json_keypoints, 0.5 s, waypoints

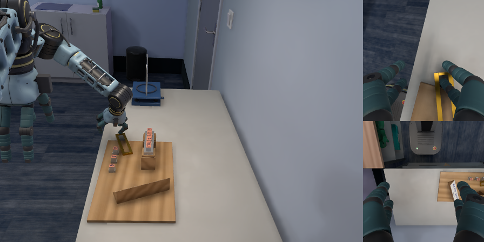R 283 -32 402, 0 0 -100, 0 100 0, 112, tips 19 -66 131, 19 66 131, -19 66 131, -19 -66 131. L 356 524 59, -24 43 -87, 96 22 -16, 62, tips 19 39 131, 19 -39 131, -19 -39 131, -19 39 131. Camera 508 -535 746, 11 85 -52, 99 -8 8
{"right": {"points": [283.6, -31.9, 521.9, 283.3, -98.0, 402.0, 283.3, 33.7, 401.7], "thumb": [18.6, -65.8, 131.2], "index": [18.6, 65.7, 131.2], "middle": [-18.6, 65.7, 131.2], "ring": [-18.6, -65.7, 131.2]}, "left": {"points": [385.4, 472.3, 163.1, 395.6, 533.2, 52.3, 316.7, 515.2, 65.5], "thumb": [18.6, 39.4, 131.4], "index": [18.6, -38.7, 131.3], "middle": [-18.6, -39.1, 131.2], "ring": [-18.6, 39.2, 131.2]}}

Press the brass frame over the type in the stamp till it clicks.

{"right": {"points": [283.2, -32.0, 521.9, 283.0, -98.1, 402.0, 283.1, 33.6, 401.8]}, "left": {"points": [401.4, 476.8, 177.5, 423.5, 503.8, 57.3, 355.4, 482.7, 61.2], "thumb": [18.6, 34.9, 131.4], "index": [18.6, -34.8, 131.3], "middle": [-18.6, -35.0, 131.2], "ring": [-18.6, 35.0, 131.2]}}
